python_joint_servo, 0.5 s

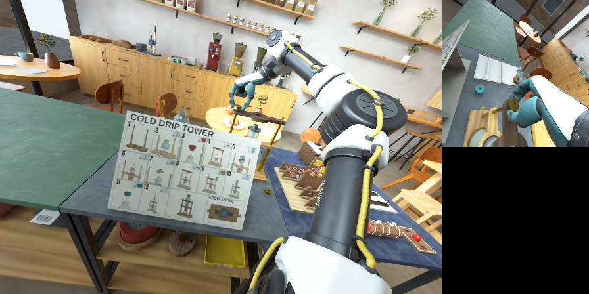R joints 19 121 60 135 -76 -31, 428 -652 1071, 0 0 -100, 100 9 0, 25, tips 15 26 124, 24 66 125, 6 67 125, -10 40 66, -21 39 59. Torso joints 138. Base. Head -57 23. Camera 179 -84 1239, 37 -77 -51, -81 -54 23
arm.servo_j([0.329, 2.118, 1.047, 2.363, -1.323, -0.544])
arm.gripper.move(0.025)
arm.move_thumb(0.015, 0.026, 0.124)
arm.move_index(0.024, 0.066, 0.125)
arm.move_middle(0.006, 0.067, 0.125)
arm.move_ring(-0.010, 0.040, 0.066)
arm.move_little(-0.021, 0.039, 0.059)
torso.move(0.138)
base.move(0.000, 0.000, 0.000)
head.move(-1.000, 0.398)

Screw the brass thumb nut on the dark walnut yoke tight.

arm.servo_j([0.621, 1.942, 1.439, 1.691, -1.354, 0.315])
arm.gripper.move(0.006)
arm.move_thumb(0.018, 0.053, 0.116)
arm.move_index(0.022, 0.053, 0.121)
arm.move_middle(0.005, 0.053, 0.120)
arm.move_ring(-0.010, 0.040, 0.061)
arm.move_little(-0.020, 0.040, 0.054)
head.move(-0.998, 0.399)
